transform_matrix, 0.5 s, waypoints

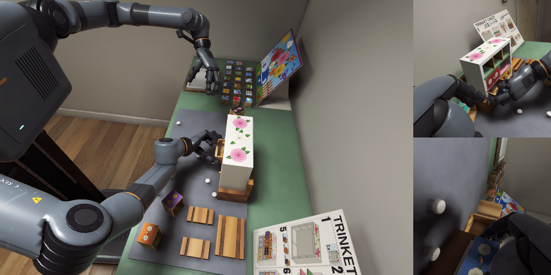R 580 99 89, 86 -8 -50, 10 100 0, 80, tips 16 -2 124, 28 95 125, 6 95 125, -14 42 56. L 502 302 240, -27 -32 -91, -76 65 0, 96, tips 17 11 123, 29 -101 125, 6 -106 124, -13 -40 66. Base. Camera 547 -357 719, -1 64 -77, 100 4 2
right matrix: -0.494 0.096 0.864 0.580 0.050 0.995 -0.082 0.099 -0.868 0.003 -0.496 0.089; gripper: 0.080; thumb: 0.016 -0.002 0.124; index: 0.028 0.095 0.125; middle: 0.006 0.095 0.125; ring: -0.014 0.042 0.056
left matrix: -0.594 -0.756 -0.274 0.502 -0.686 0.654 -0.319 0.302 0.420 -0.002 -0.907 0.240; gripper: 0.096; thumb: 0.017 0.011 0.123; index: 0.029 -0.101 0.125; middle: 0.006 -0.106 0.124; ring: -0.013 -0.040 0.066
base: 0.000 0.000 0.000

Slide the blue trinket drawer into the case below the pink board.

right matrix: -0.493 0.096 0.865 0.580 0.050 0.995 -0.082 0.099 -0.869 0.003 -0.496 0.089; gripper: 0.087; thumb: 0.017 -0.006 0.124; index: 0.028 0.098 0.125; middle: 0.006 0.098 0.125; ring: -0.014 0.041 0.056
left matrix: -0.594 -0.756 -0.274 0.502 -0.686 0.654 -0.320 0.302 0.421 -0.002 -0.907 0.240; thumb: 0.016 0.011 0.123; index: 0.029 -0.105 0.124; middle: 0.006 -0.105 0.125
